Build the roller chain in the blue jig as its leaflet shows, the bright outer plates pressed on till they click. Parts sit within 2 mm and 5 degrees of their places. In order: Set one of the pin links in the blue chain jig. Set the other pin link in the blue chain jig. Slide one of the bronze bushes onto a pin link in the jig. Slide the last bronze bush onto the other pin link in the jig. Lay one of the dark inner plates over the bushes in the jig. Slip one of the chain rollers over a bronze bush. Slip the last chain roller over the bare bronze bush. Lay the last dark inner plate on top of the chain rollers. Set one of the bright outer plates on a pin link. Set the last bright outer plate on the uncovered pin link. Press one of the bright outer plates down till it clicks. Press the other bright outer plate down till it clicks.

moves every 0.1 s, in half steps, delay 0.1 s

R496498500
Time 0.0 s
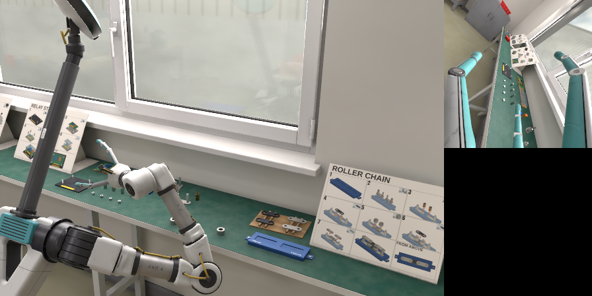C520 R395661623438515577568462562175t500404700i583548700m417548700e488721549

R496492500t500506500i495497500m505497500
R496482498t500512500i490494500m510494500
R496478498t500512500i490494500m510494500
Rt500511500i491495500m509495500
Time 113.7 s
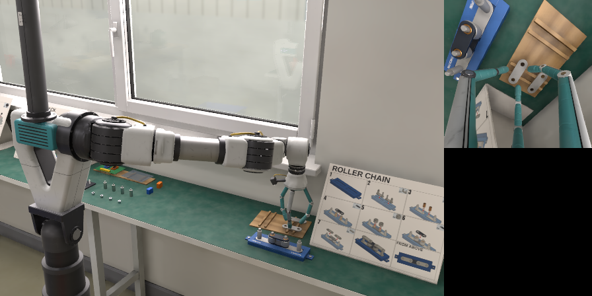C520 R571713619499600501542500591050t500469699i527516700m473516699e524614542

hold
hold
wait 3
R497496496
hold
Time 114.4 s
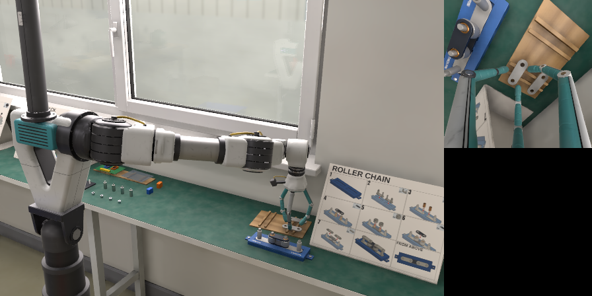C520 R571714619500600501542499591050t500469699i527516700m473516699e524614543

hold
hold
R498506504498500499500
R497514505
R497520505
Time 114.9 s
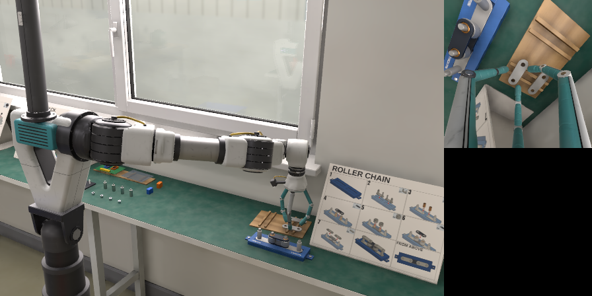C520 R571714619500600501542499591050t500469699i527516700m473516699e524614543

R499520502
R497512501
hold
hold
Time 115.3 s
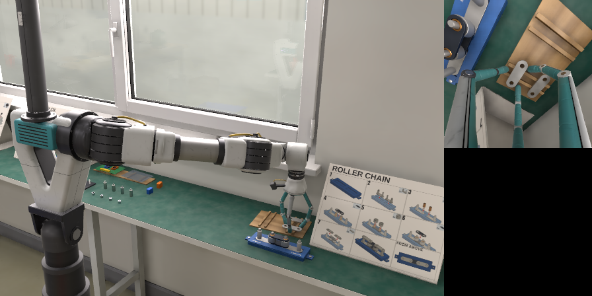C520 R571718620500600500542500591050t500469699i527516700m473516699e523616545

hold
Rt500507501i496497500m504497501
hold
Rt500508500
Rt500506500m501499500
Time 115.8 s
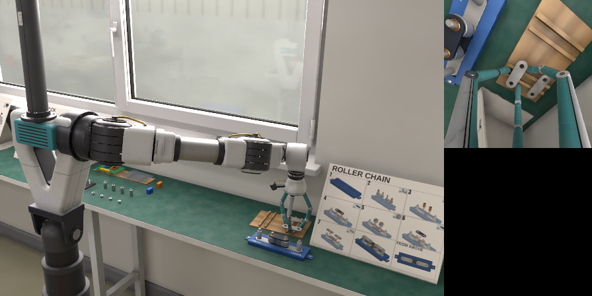C520 R571718620500600500542500591042t500475700i525514700m476514700e523616545

Ri499500500
Rt500505499
Rt500507498i498499500m501499499
Rt500508497m502498498
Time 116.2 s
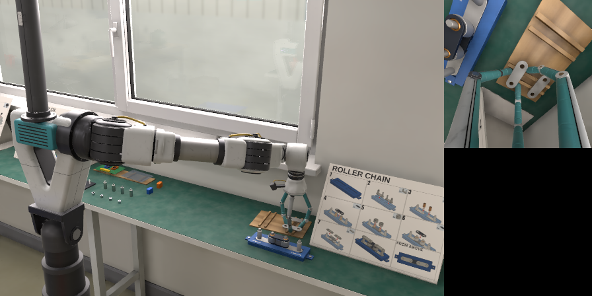C520 R571718620500600500542500591038t500478700i524514700m476514700e523616545

Rt500508497i498496499
Ri498494498m503495498
Ri498492498m503493499
Rt500505499i498491498m503492500
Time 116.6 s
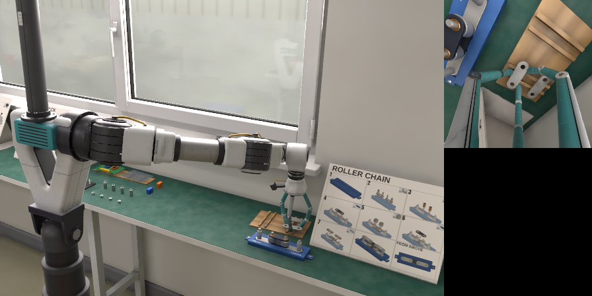C520 R571718620500600500542500591037t500481699i523515700m477515699e523616545

R496496498
hold
R496490498
R496478498
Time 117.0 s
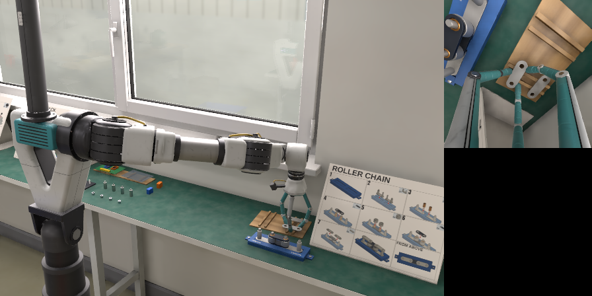C520 R571718620500600500542500591036t500479700i524512699m478513700e523616545

R493456496500502500500
R487432491500504500500
R466420478500506500500
R440426456500508500500
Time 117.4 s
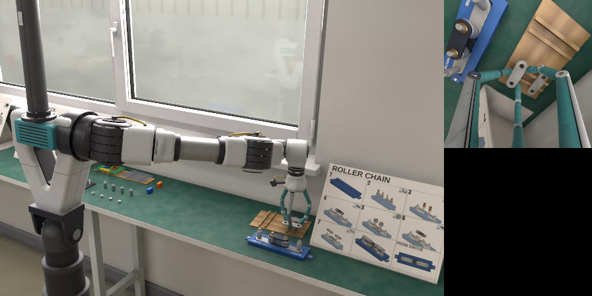C520 R570713620500600500543500590036t500479700i524512699m478513700e524614543

R415442438500510500500
R399460426500510500500
R398478427499510502500e497480404
R406494434499508502500
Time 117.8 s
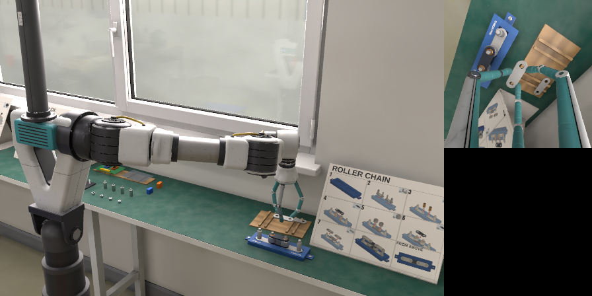C520 R559703611501600500548499588036t500479700i524512699m478513700e526609526

R427508449499506502500
R456520468
R477522484499502502500
hold
